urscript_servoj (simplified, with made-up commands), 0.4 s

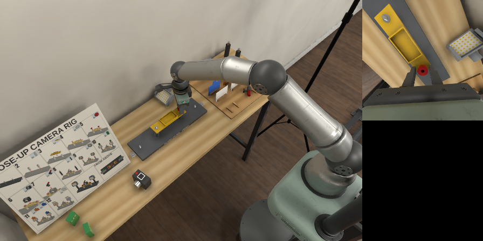R joints -24 50 -14 76 12 56 -54, 643 167 90, 0 0 -100, 88 -47 0, 35. Torso joints 577. Base. Camera 85 679 1060, 42 -39 -82, -67 -74 1
servoj([-0.4117, 0.8651, -0.2356, 1.3328, 0.2136, 0.9733, -0.9484])
rq_move(174)
set_torso([0.577])
set_base([0.000, 0.000, 0.0000])

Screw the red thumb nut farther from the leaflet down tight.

servoj([-0.2806, 0.8557, -0.0174, 1.3264, 0.0111, 0.9663, -1.6915])
